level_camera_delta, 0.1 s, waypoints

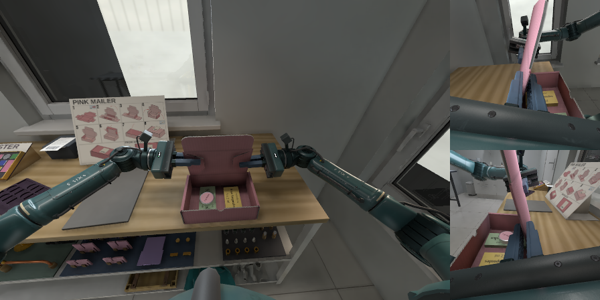R 59 325 388, -100 8 -5, -8 -30 95, 7. L -88 295 368, 99 9 10, 7 31 -95, 9. Base. Camera 1204, 0 58 82, 100 0 0

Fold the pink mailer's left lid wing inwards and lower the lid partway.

R501516473548501504493 L504523462548498504492 B500500500
